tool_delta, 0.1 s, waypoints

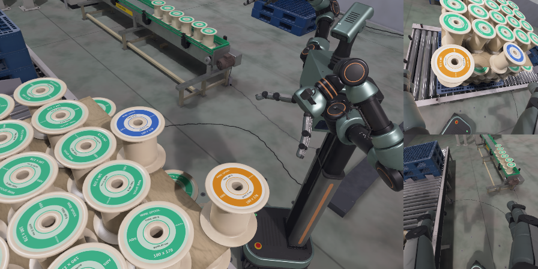R 322 536 1650, -50 63 59, 80 9 59, 126, tips 0 -75 146, 12 74 147, -12 74 147. L 235 535 637, -71 68 -19, -48 -27 83, 126, tips 0 102 126, 12 -102 129, -12 -102 129. Camera 2112, 4 67 74, 100 -6 0

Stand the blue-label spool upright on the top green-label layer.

R500500500 L476561524473488495500t500500500i500499500m500499500
